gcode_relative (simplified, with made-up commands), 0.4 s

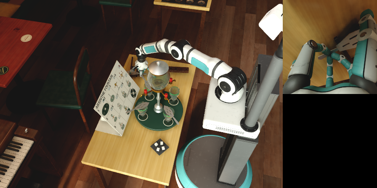R 680 -349 11, 5 1 -100, 21 -98 0, 7, tips 0 -11 132, 104 -34 137, 7 9 132, -7 10 132, -105 -34 135. Base. Camera 204 1054 1609, 21 -59 -78, -96 -27 -5

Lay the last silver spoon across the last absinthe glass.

G91 G1 X-3.0 Y0.5 Z15.3 A0.0 B0.0 C0.0 S3.2
